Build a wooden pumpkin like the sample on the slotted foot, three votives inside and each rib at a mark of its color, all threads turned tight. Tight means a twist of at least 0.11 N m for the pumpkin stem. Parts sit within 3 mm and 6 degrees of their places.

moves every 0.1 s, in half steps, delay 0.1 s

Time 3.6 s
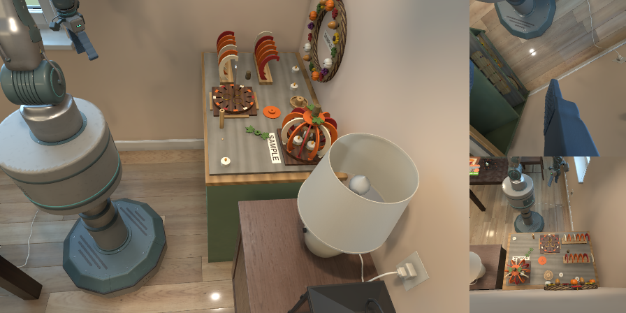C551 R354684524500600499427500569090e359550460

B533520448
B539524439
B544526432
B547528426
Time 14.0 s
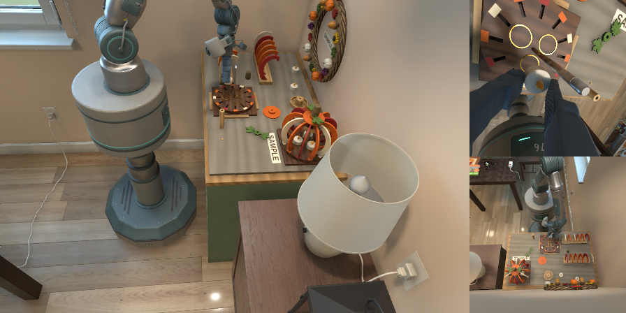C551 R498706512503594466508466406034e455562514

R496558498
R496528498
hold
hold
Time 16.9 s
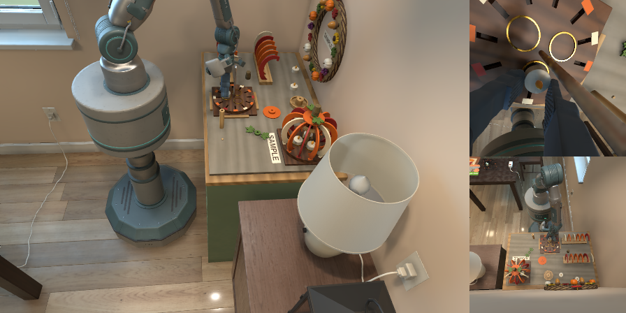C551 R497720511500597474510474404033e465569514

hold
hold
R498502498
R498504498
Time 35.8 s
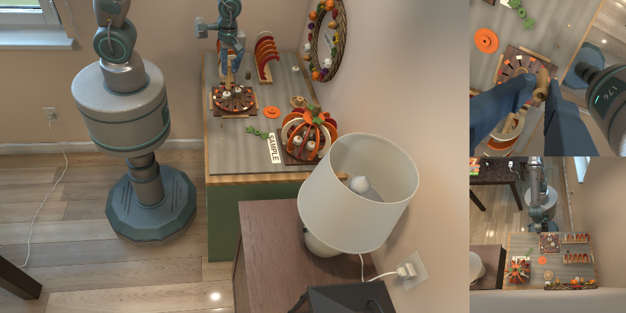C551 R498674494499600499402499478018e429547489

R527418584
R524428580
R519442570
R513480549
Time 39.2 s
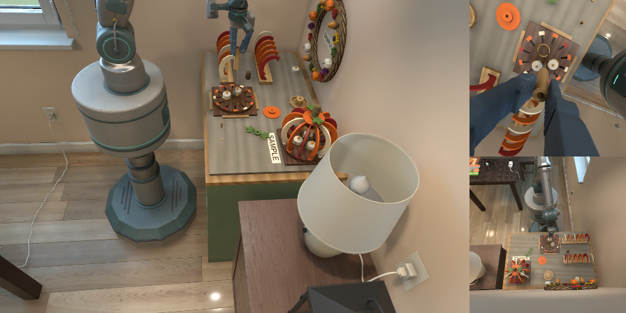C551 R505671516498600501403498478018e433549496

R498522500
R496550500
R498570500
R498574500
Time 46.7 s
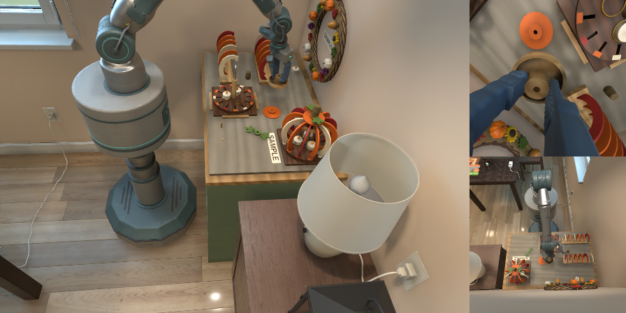C551 R549696521511599510432500573030e473573501

R397424496
R397426496
R397426498
R397428498
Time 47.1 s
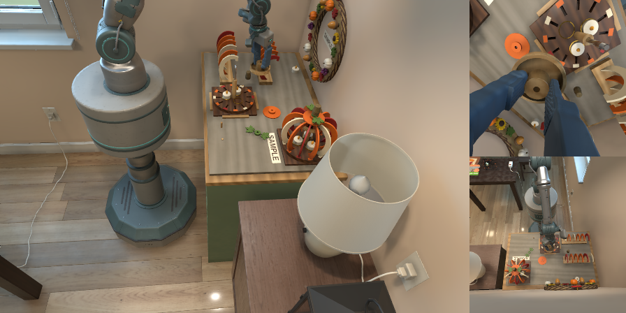C551 R527681520511599510432500573030e452557499

R401434498
R411448499
R438480500
R466514499
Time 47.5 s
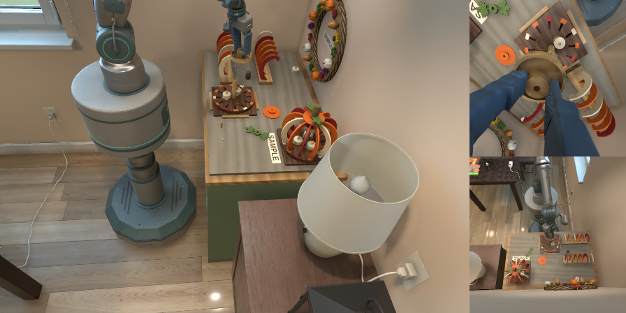C551 R507669520511599509432500573030e430547495

R486538499
R494544499
R496528498
hold
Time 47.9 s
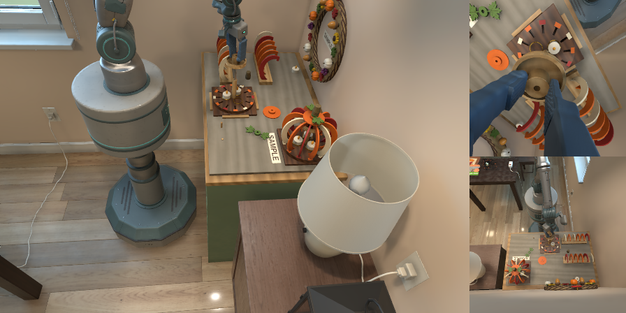C551 R504677520509599509432500573030e431548495

hold
hold
R500498500
R500498500504500500500
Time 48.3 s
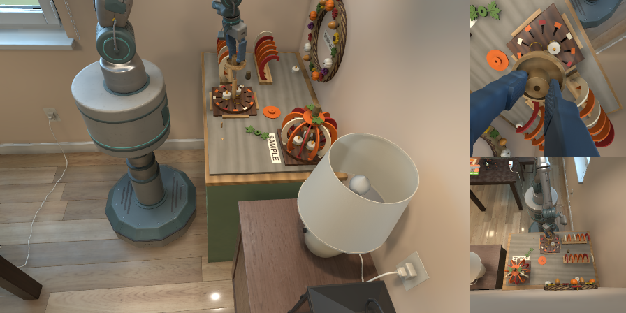C551 R504677520510599509432500573030e431548496

R500496502506500501500
R500496500
R500500500
R498504500
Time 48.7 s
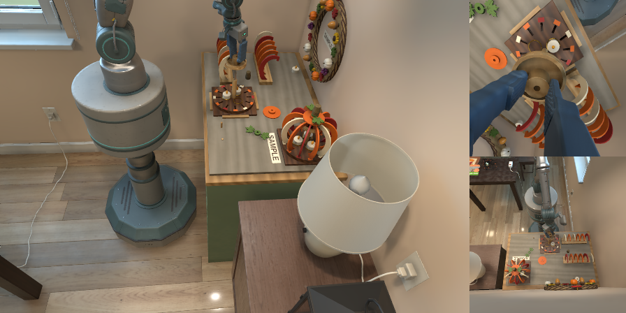C551 R505677520509599512432497573030e432548495

R498506498
R498506498
R498506498
R498506500
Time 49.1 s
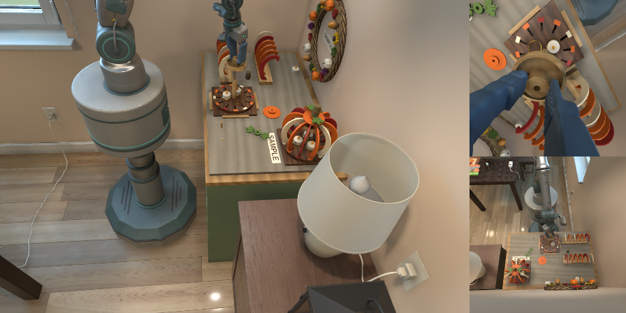C551 R505679520509599512432497573030e433549496

R498508500
R498508498
R498506498
R498506498
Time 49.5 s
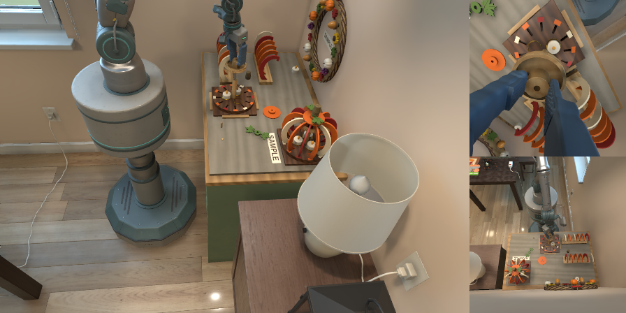C551 R505681520509599512432497573030e435549496

R498506500
R498504500
hold
hold
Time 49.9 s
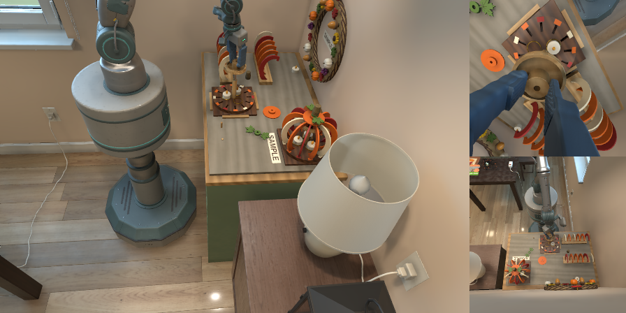C551 R505682520509599512432497573030e436550496

hold
R496526498
R496554498502500498500
R498564500
R498552498
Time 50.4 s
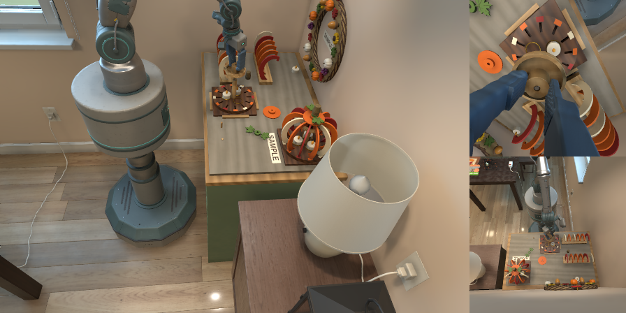C551 R505688520510599513432497573030e440551497

R496528498
R496508498
hold
hold
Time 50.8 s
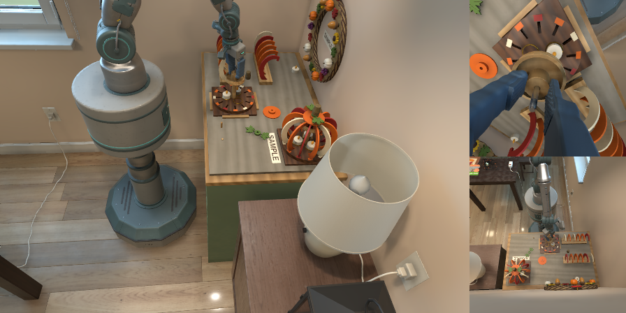C551 R505696520510599513432497573030e446554499

R498498500500500500511
hold
hold
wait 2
R498498498
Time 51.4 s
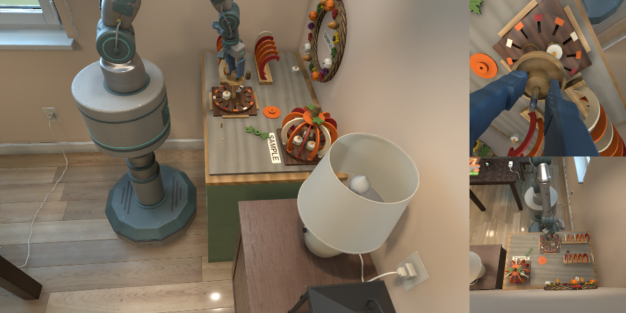C551 R505696520510599513432498573033e446554499

hold
hold
R496496500
R496496502
R496482502
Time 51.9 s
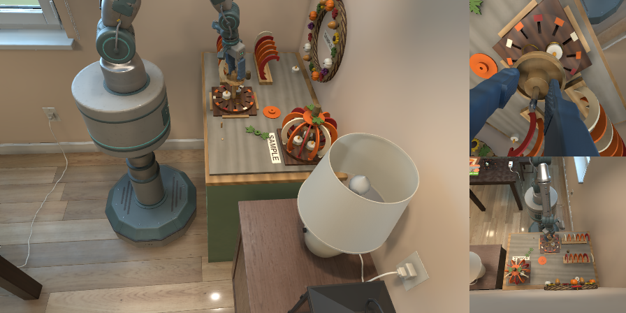C551 R504696520510599513432497573041e446554499

R496456502
R508444515500506502500
R524452542499514506500
R543470572497522508473
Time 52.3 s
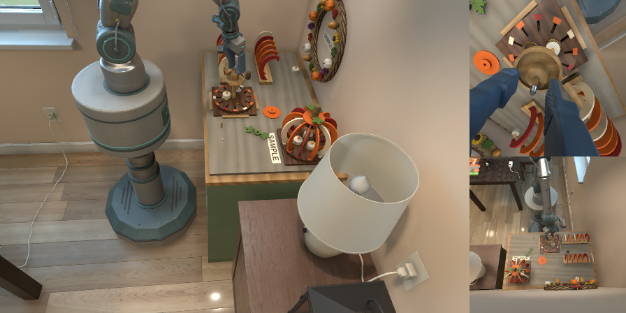C551 R505688522510599513433497574041e440551498

R556488595495530511500
R559498607495534511500
R559506609497536510500
R559510607497536508500
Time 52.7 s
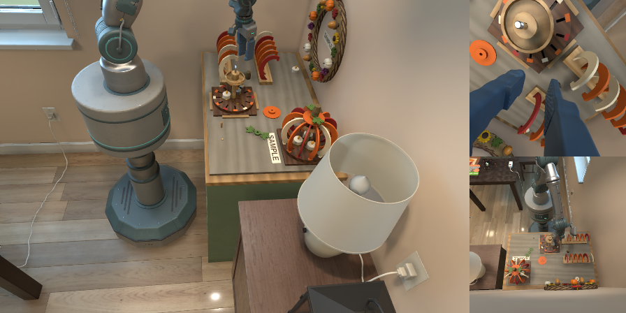C551 R516685541504600507450496586023e449557508

R561514604497534508500
R561518602495534507500
R558522597495534507500
R546524582496528504500
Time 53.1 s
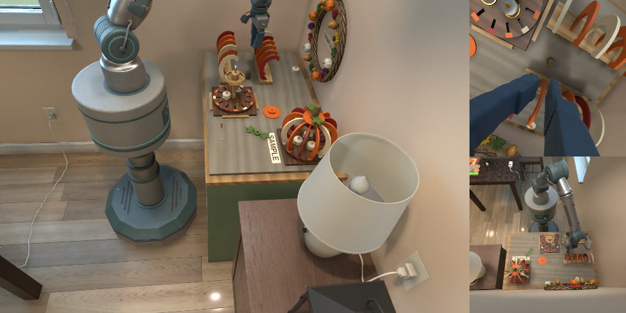C551 R529688564498600501474498597014e463570523

R534524557498520502500
R519516532500512502500
R507506511
hold
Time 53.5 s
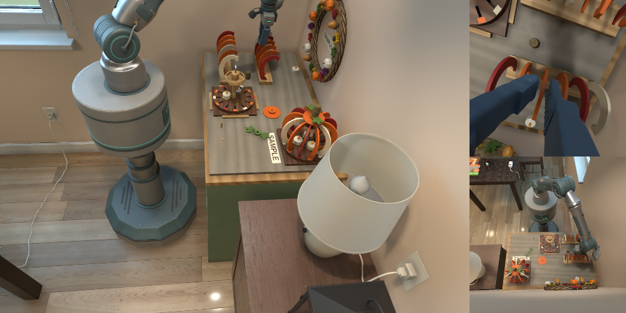C551 R537693578494600498490501599014e471584532

R498496496502500498500
hold
hold
R498498498
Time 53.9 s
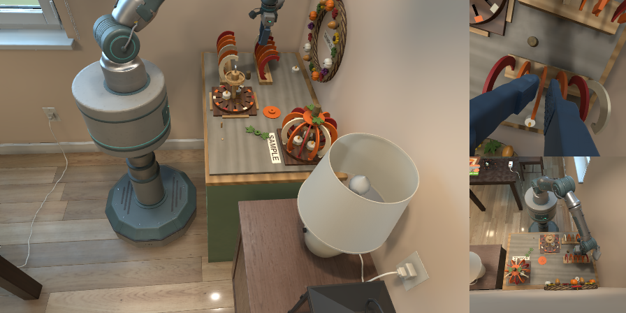C551 R538694578495600499490500600014e471584532

R498498498
R502502496
R504508496
R504514496
R500520498
